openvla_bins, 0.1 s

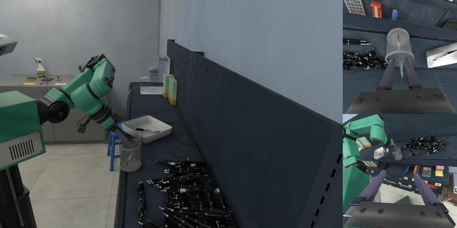R -427 58 486, 62 27 73, 40 69 -60, 80. L -157 104 802, 49 69 54, -40 -37 84, 25. Camera 511, 5 -92 -38

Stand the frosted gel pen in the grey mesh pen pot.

128 128 128 128 128 128 255 127 124 126 128 128 128 78
